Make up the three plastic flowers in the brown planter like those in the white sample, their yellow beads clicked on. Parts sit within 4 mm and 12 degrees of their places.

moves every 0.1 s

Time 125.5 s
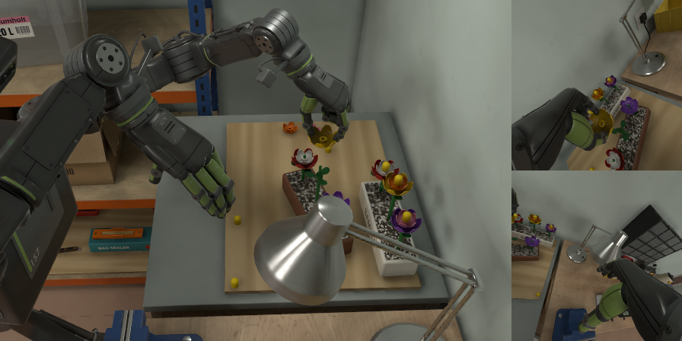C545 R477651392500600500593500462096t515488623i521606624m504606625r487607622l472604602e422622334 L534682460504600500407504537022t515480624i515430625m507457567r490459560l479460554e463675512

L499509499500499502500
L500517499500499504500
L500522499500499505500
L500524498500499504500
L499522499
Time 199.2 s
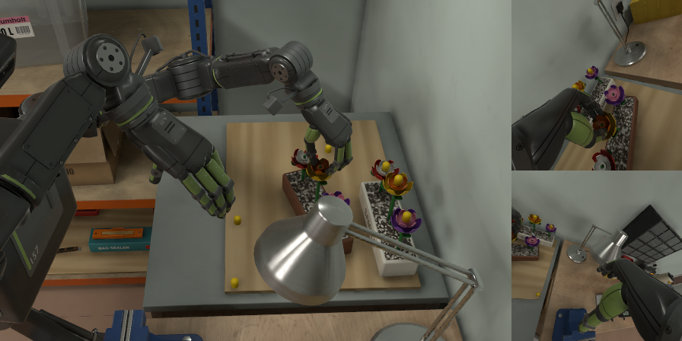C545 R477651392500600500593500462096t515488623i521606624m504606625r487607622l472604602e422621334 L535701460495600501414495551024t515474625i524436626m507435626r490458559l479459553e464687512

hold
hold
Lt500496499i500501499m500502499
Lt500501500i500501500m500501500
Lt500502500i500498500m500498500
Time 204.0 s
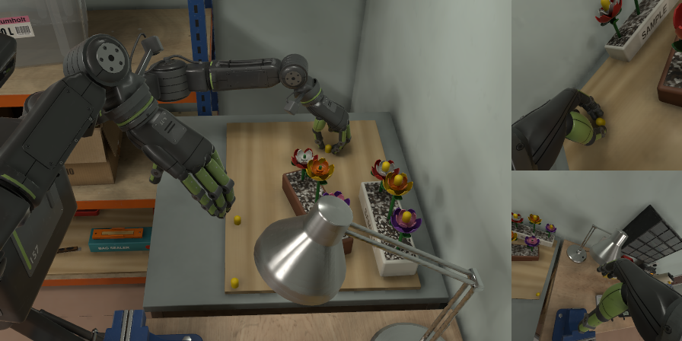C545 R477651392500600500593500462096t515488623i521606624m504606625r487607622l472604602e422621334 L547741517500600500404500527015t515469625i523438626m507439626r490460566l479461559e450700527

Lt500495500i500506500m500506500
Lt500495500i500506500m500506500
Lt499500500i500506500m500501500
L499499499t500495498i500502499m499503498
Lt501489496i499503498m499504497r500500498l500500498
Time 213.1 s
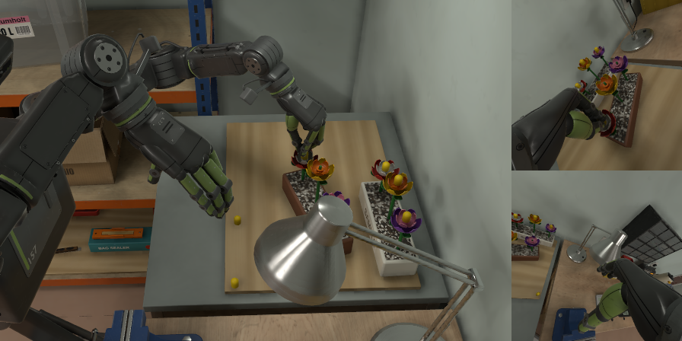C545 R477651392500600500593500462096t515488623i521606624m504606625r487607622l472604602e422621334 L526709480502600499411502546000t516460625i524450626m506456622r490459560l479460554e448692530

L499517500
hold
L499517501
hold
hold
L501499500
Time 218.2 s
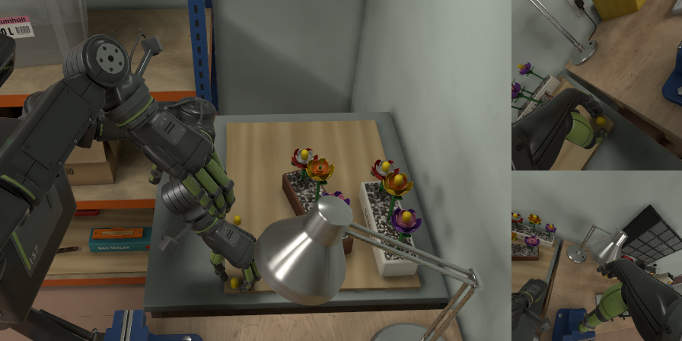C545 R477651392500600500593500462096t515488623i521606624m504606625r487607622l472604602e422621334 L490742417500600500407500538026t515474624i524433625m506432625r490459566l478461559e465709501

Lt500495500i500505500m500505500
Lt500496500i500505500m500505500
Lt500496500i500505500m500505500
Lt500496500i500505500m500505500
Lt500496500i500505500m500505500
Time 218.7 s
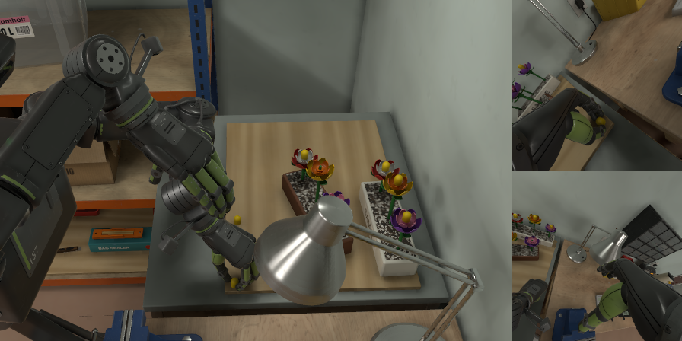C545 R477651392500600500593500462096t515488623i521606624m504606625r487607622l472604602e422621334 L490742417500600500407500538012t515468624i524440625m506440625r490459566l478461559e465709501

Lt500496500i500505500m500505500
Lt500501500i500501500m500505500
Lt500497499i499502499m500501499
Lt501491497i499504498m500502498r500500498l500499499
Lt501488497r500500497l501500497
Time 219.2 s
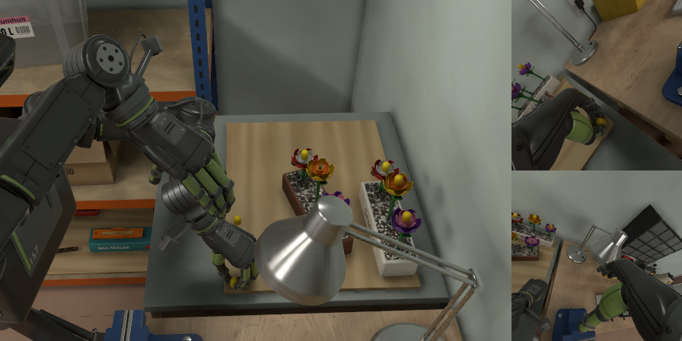C545 R477651392500600500593500462096t515488623i521606624m504606625r487607622l472604602e422621334 L490742417500600500407500538009t515467624i524443625m507443625r490459566l478461559e465709501

Lt501490498m500503499r500500497l501499497
Lt501491498i499505499r500500497
Lm499504498r500500497l501499498
Lm499505498r500500497l500500498
Lt501491497i498506498r500500497l500500498
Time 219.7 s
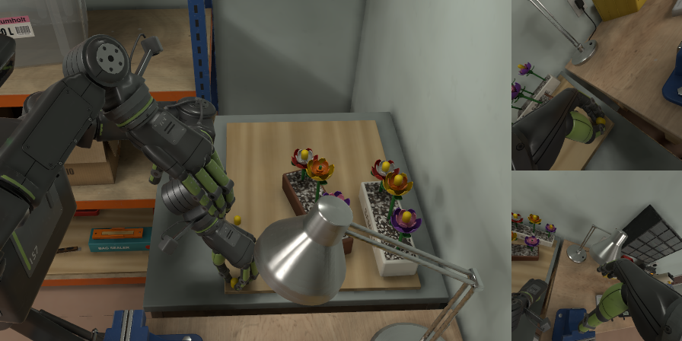C545 R477651392500600500593500462096t515488623i521606624m504606625r487607622l472604602e422621334 L490742417500600500407500538008t515466624i524442626m506443625r490459560l479460554e465709501

L499498500l500500498
L499495500r500499497l500499498
L499490500t501490497l500499498
L500481501
L503472502i499507497r500499499l500499499
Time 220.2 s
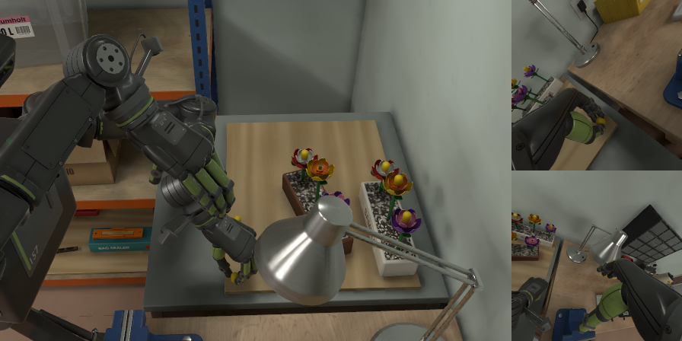C545 R477651392500600500593500462096t515488623i521606624m504606625r487607622l472604602e422621334 L491736417500600500407500538008t515466624i524442626m506443625r490458557l478459552e466707501

L512463506500501500500e505477504
L523457511500502500500t501489496r499499499
L531458516500503500500
L536462519500504500500m500504498
L539467520500504500500t501488497
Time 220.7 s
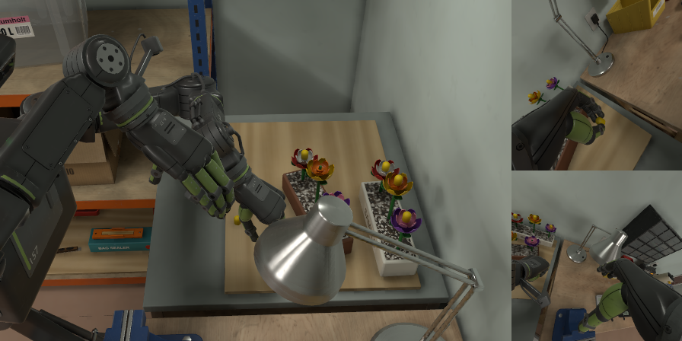C545 R477651392500600500593500462096t515488623i521606624m504606625r487607622l472604602e422621334 L506715425499600500410500543007t515465624i524442625m506443625r490457556l478458551e467695504

L541468521500504499500
L541470521500504499500
L541471521500504500500
L542473521500504500500
L542476520500503499500
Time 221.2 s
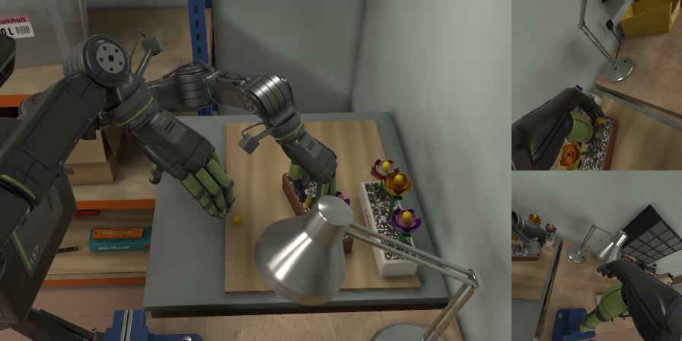C545 R477651392500600500593500462096t515488623i521606624m504606625r487607622l472604602e422621334 L526701435499600499413499549007t515465624i524442625m506443625r489457556l478458551e468687504

L538480519500502499500
L531486516500502499500
L518497510
L506506503
L500506500
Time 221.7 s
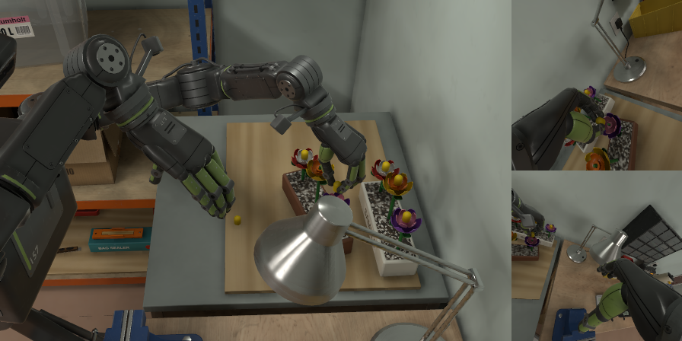C545 R477651392500600500593500462096t515488623i521606624m504606625r487607622l472604602e422621334 L540697442500600499414500552007t515465624i524442625m506443625r489457556l478458551e470684500

L499502500
hold
hold
hold
L499504499
L499509498
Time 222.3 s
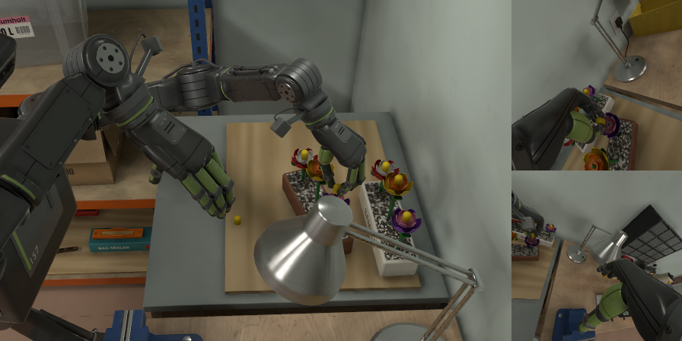C545 R477651392500600500593500462096t515488623i521606624m504606625r487607622l472604602e422621334 L540699442500600499414500551007t515465624i524442625m506443625r489457556l478458551e470685500

L498511499500499500500
L498509500
L499505499
hold
hold
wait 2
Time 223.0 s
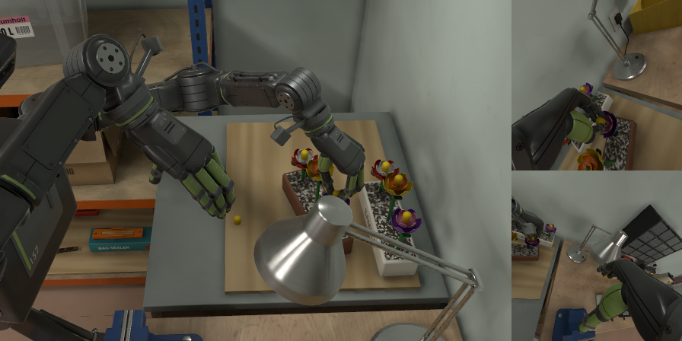C545 R477651392500600500593500462096t515488623i521606624m504606625r487607622l472604602e422621334 L540703442500600499414500551007t515465624i524442625m506443625r489457556l478458551e469687501

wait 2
L498500500
L498501500500500499500
L499502500e499498503
L499503500e500499501
L499503500
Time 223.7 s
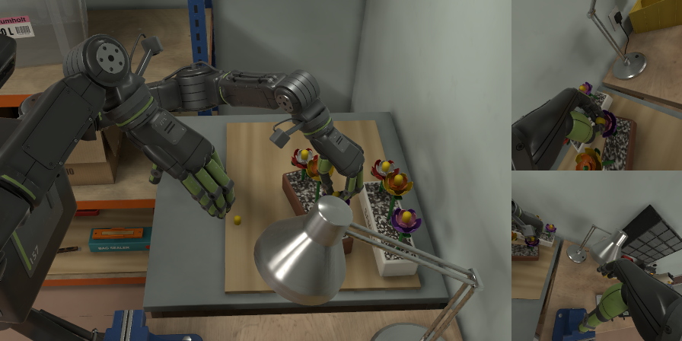C545 R477651392500600500593500462096t515488623i521606624m504606625r487607622l472604602e422621334 L540704442501600499414501550007t515465624i524442625m506443625r489457556l478458551e469687502

L498503499
L499504499
L499503500
hold
L498500500
hold
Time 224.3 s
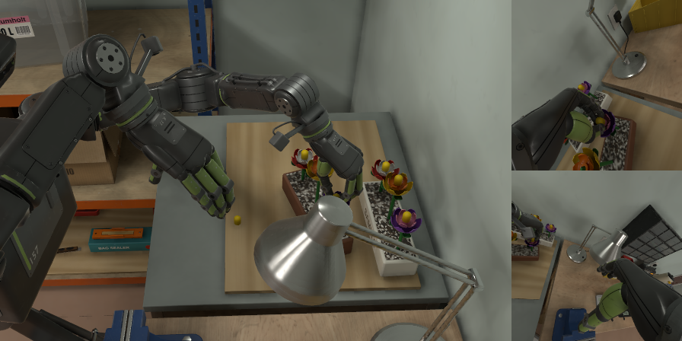C545 R477651392500600500593500462096t515488623i521606624m504606625r487607622l472604602e422621334 L540706442501600499414501550007t514465624i524442625m506443625r489457556l478458551e469688503

L499500499
Lt501491497i499506498m500503498
Lt500497499i500502499m500501499
Lt500501500i500499500m500499500
Lt500503500i500497500m500497500
Lt500504500i500496500m500496500
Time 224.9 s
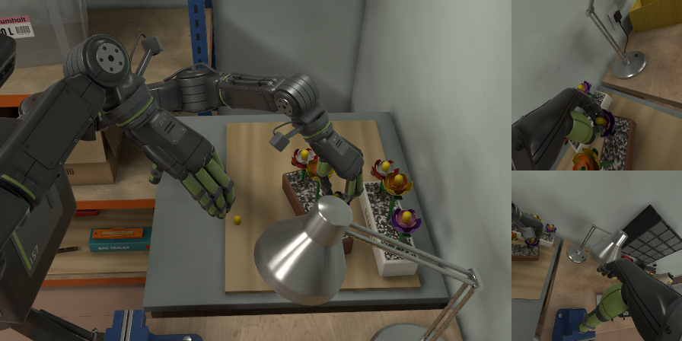C545 R477651392500600500593500462096t515488623i521606624m504606625r487607622l472604602e422621334 L540706442501600499414501550011t514467624i524441625m506441625r489457556l478458551e469688502

hold
Lt500502500i500497500r500500501l500500501
Lr500501502l501502503
Lt501500500i499499500m500499501r500502506l501503504
L499495500r500501504l500501504
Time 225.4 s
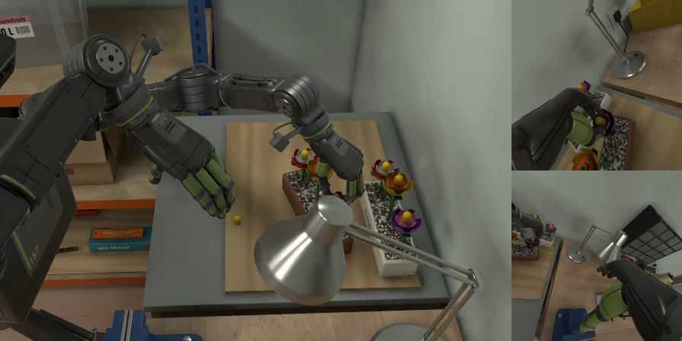C545 R477651392500600500593500462096t515488623i521606624m504606625r487607622l472604602e422621334 L540706442501600499414501550017t514470624i524437625m506438625r490459559l478460554e469688502

L499493500t501499500i500501500r500501507l500501506
L498491499t501495499i500502500m500502499r500500504l501500504
L497490500501500500500t500496500i500504500m500505500r500500503
L497491500t500497500i500504500r500500501
L497493500501500500500t500498500i500504500m500504500
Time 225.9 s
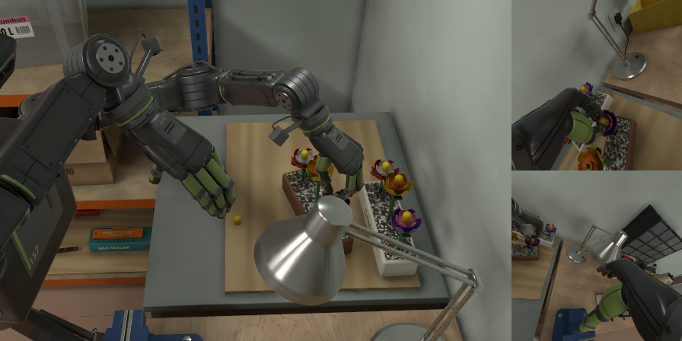C545 R477651392500600500593500462096t515488623i521606624m504606625r487607622l472604602e422621334 L540703442501600500414501551010t515466624i524440625m506441625r490460565l479461559e469686502

Lt500497500i500504500m500505500
L498499500i500505500m500505500
Lt500497500i500505500m500505500
Lt500497500i500505500m500504500
Lt500497500i500504500
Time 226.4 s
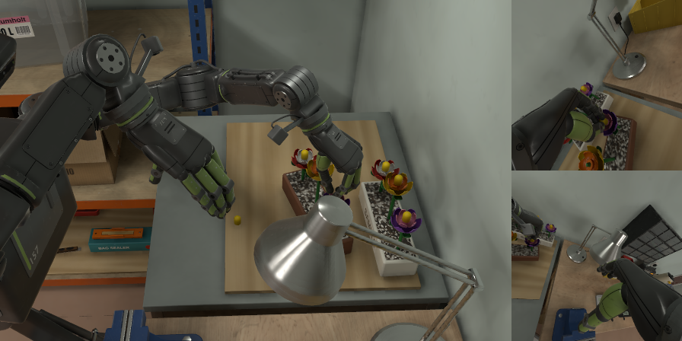C545 R477651392500600500593500462096t515488623i521606624m504606625r487607622l472604602e422621334 L539702442500600500414500551000t516462624i524447626m506448625r490460566l479461559e469686502

Lt499497501
Lt499497501
Lt500498499i499502499m500501499
L499502500t501494498i499503499m500503499r500500499l500500499
L499505500t501490496i498505498m500505497r500500497l500500498
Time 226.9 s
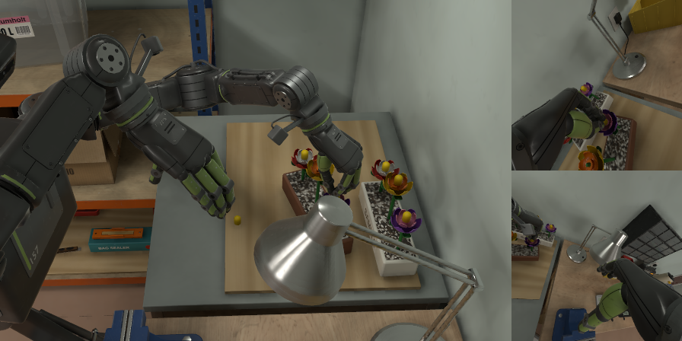C545 R477651392500600500593500462096t515488623i521606624m504606625r487607622l472604602e422621334 L539702442501600500414501551000t515459624i524450625m506450625r490460566l479461559e469686502

L499507500t500496498i499502499m500501499l501500497
L499509500t500497499r500500497
L499511501t500495498i499503499m500501500l500500498
L499514501t501489496i499505498m500502499r500499497l500500498
L500516501501500502500t501491497i499506498m500503500l500500498
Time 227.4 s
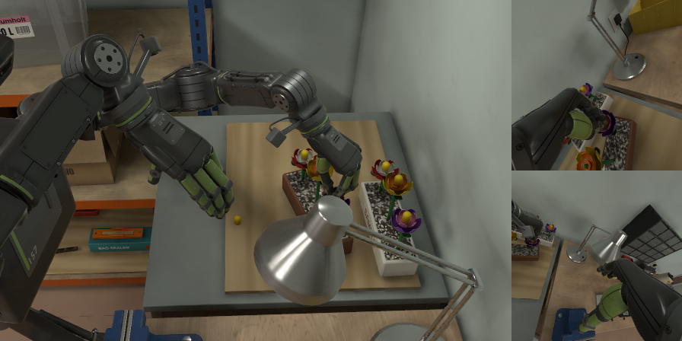C545 R477651392500600500593500462096t515488623i521606624m504606625r487607622l472604602e422621334 L539703442502600499414502551000t516459624i524450625m506454622r490460561l479461555e469688503

L500517501t500493498i499505499m500501502l500499498
L499517501r500499499l500499499
L499518501
Ll501500501
Lr500500501
hold
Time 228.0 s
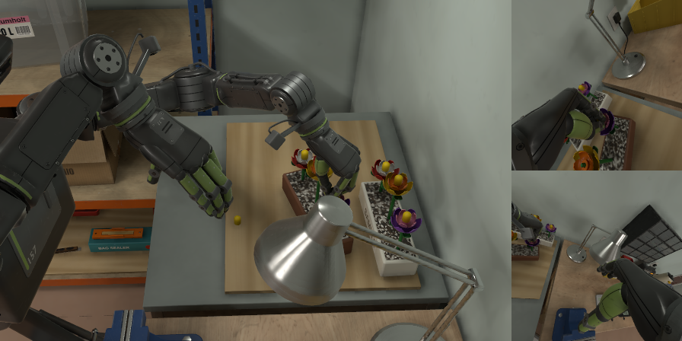C545 R476651392500600500593500462096t515488623i521606624m504606625r487607622l472604602e422621334 L539705442502600499414502551000t516461625i524452625m505458621r490458560l479460554e469688503

hold
L501500500
L501499500
L501496500t500494498i499501499m501495502
L498493501r500501501l500500501
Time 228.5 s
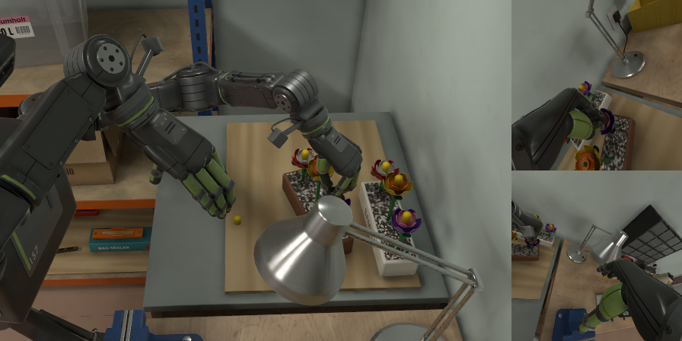C545 R477651392500600500593500462096t515488623i521606624m504606625r487607622l472604602e422621334 L539704442500600500414500551000t516460625i524451625m506455623r490458560l479460555e469687502

L487493504t499496499i500498500m501493502r500500502l500500502
L475496509t499501500i500496500m500491502r500500502
L462504513t499508500i501491500m501488501r500500502l500500502
L453510515t499506500i500494500m500492501r500500502
L450515516500500501500t500509500i499490500m500491500r500500502l500500502
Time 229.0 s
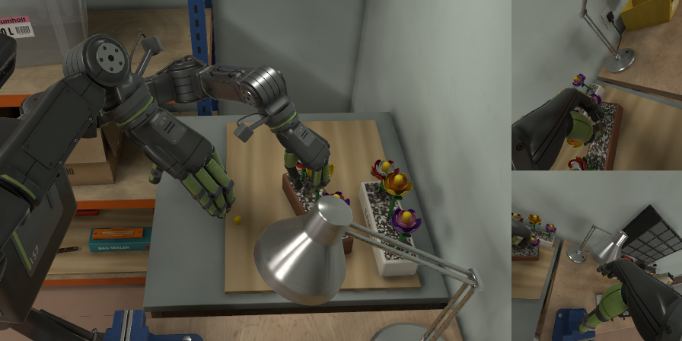C545 R477651392500600500593500462096t515488623i521606624m504606625r487607622l472604602e422621334 L522706448501600500414500551008t515465624i524442625m507442625r490459564l478460558e463691514

L451517516t500505500i499494500r500500502e472508536
L451520516t500507500i500492500m500492500
L452522515t500505500r500501501l500501501
L455525514t500507500i500494500m500494500r500501501
L459528513500500502500
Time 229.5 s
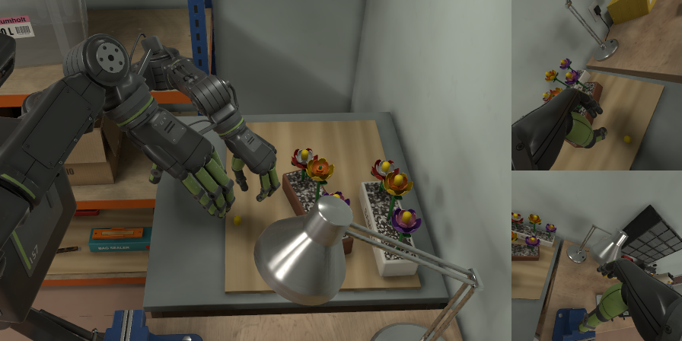C545 R477651392500600500593500462096t515488623i521606624m504606625r487607622l472604602e422621334 L497719457500600501414499550028t515475624i524432625m507431625r490460566l478461559e446695532

L469531509t500503500l501500500
L481531505
L492525501
L497516500
L499507499
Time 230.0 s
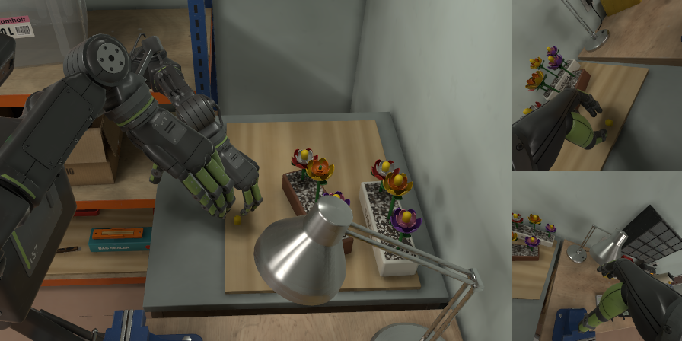C545 R477651392500600500593500462096t515488623i521606624m504606625r487607622l472604602e422621334 L490732459498600501414498550031t515476624i524430625m507430625r490460566l479461559e436698538

hold
hold
hold
hold
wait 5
L499504498500501499500
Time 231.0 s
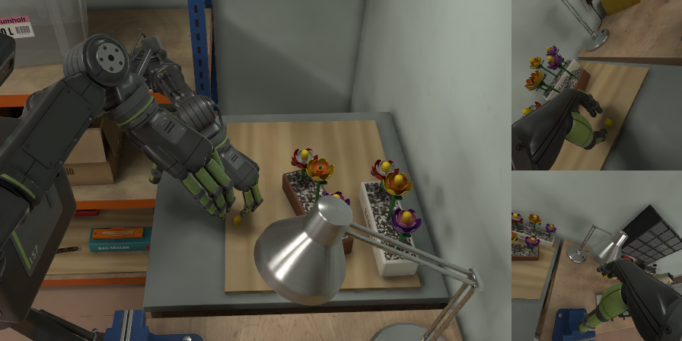C545 R477651392500600500593500462096t515488623i521606624m504606625r487607622l472604602e422621334 L490732459498600501414498550031t515476624i524430625m507430625r490460566l479461559e436698538

L499511497
L499517497500500499500
L499518497500500498500
L499515498
L499509498
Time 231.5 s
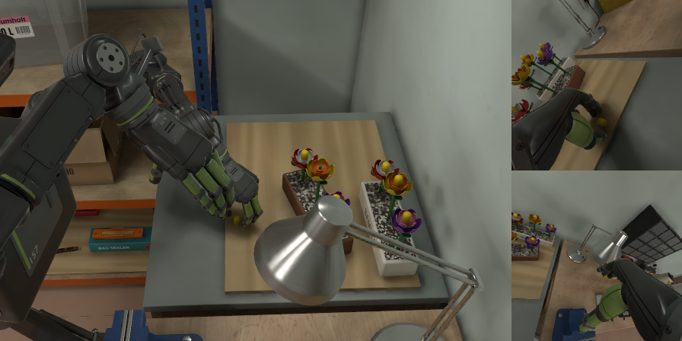C545 R477651392500600500593500462096t515488623i521606624m504606625r487607622l472604602e422621334 L490741458500600501414500551031t515476624i524430625m507430625r490460566l479461559e435701538

L499503499
L499500499
Lt500495500i500504500m500504500
hold
Lt500495500i500504500m500504500
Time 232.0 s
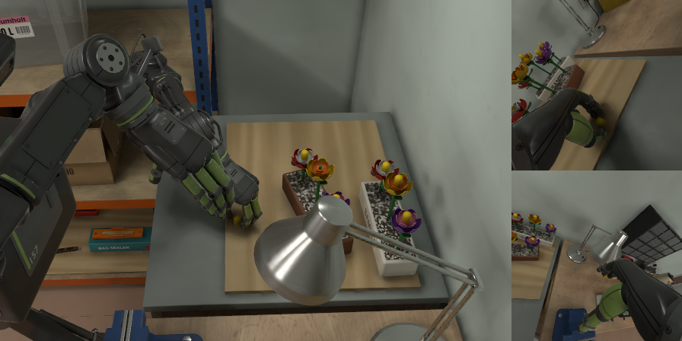C545 R477651392500600500593500462096t515488623i521606624m504606625r487607622l472604602e422621334 L491742458500600501414500551023t515472624i524434625m506433625r490460566l479461559e435701538

Lt500496500i500504500m500504500
Lt500496500i500504500m500504500
Li500504500m500504500
Lt500496500i500505500m500504500
Lt500496500i500505500m500504500
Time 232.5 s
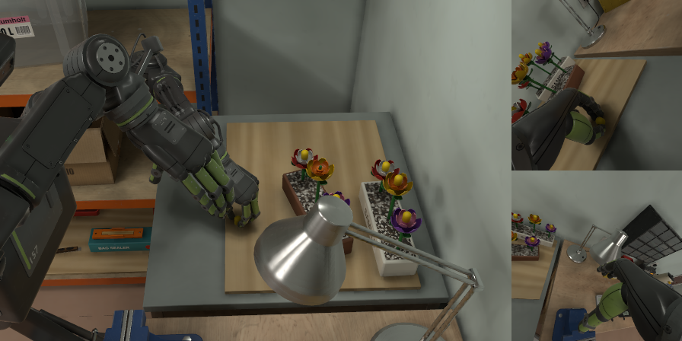C545 R477651392500600500593500462096t515488623i521606624m504606625r487607622l472604602e422621334 L491742458500600501414500551013t515467624i524439625m506439625r490460566l479461559e435701538

Lt500496500i500505500m500504500
Lt500501500i499500500m500502500
Lt500495498i499502499
Lt501489496i499504498m500503498r500500497l500500498
Lt501486496i499506498m499504498
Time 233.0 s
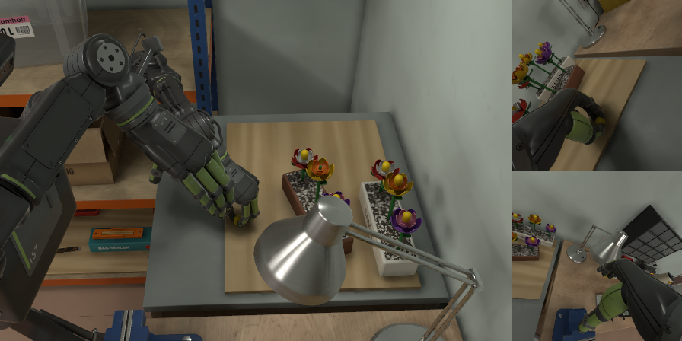C545 R477651392500600500593500462096t515488623i521606624m504606625r487607622l472604602e422621334 L491742458500600501414500551009t515466624i523441625m507441625r490460565l479461559e435701538

Lm499505497r500500497l501500497
Lt501489497i499507498r500500497
Lr500500497l501500498
Lm500505498r500500497l500500498
hold
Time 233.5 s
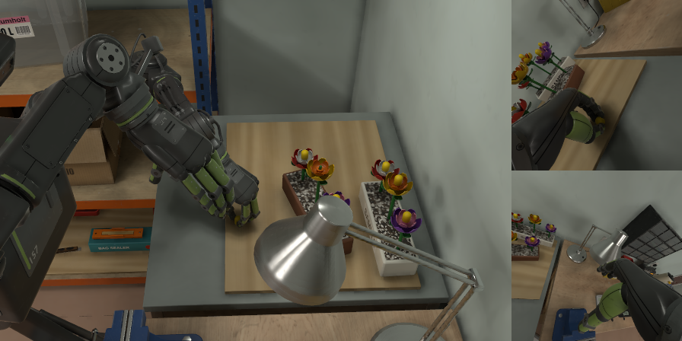C545 R477651392500600500593500462096t515488623i521606624m504606625r487607622l472604602e422621334 L491742458500600501414500551008t515464624i524442625m506441624r490460560l479461555e435701538

L499495499r500499497l500500498
L499491499
L499482499l500499498
L501474500r499499498
L507464500
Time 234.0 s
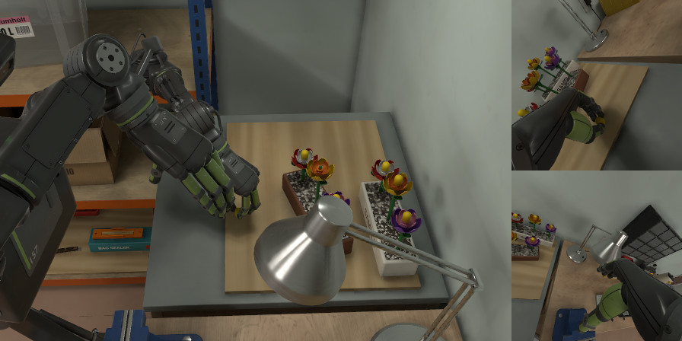C545 R477651392500600500593500462096t515488623i521606624m504606625r487607622l472604602e422621334 L491733458500600501414500551008t515464624i524442625m506441624r490459557l479460552e436699538

L515457500e514487495
L523455501r500498499l500499499
L529457501
L533459501499500500500
L535462502
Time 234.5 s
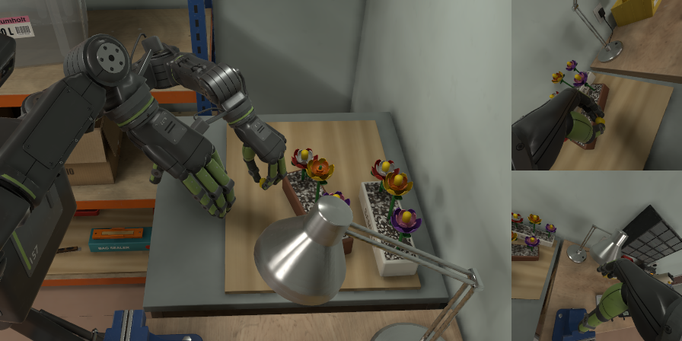C545 R477651392500600500593500462096t515488623i521606624m504606625r487607622l472604602e422621334 L506711459500600499414500551008t515464624i524442625m506441624r490457556l478459551e447693531

L537464502
L538465502
L539467502
L539470502
L535476501
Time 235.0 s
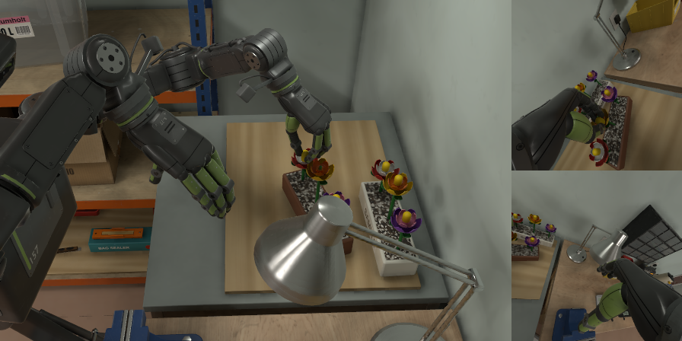C545 R477651392500600500593500462096t515488623i521606624m504606625r487607622l472604602e422621334 L527693461500600499414501552008t515464624i524442625m506441624r490457556l478459551e459686519

L529483501
L516496501
L505505500500500499500
L499506500
hold
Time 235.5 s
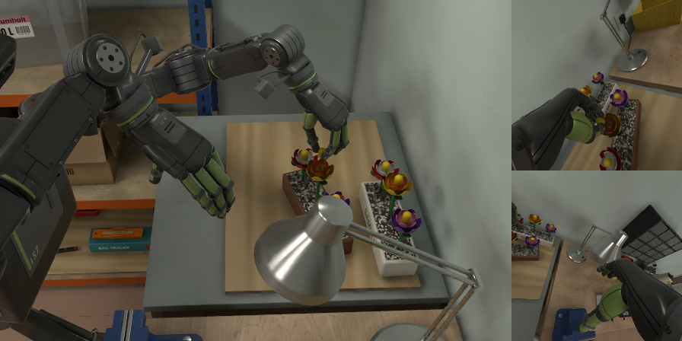C545 R477651392500600500593500462096t515488623i521606624m504606625r487607622l472604602e422621334 L534693461501600499414501552008t515464624i524442625m506441624r490457556l478459551e463684514

hold
hold
hold
L499504498499499500500
L498509497
L498511498499499500500
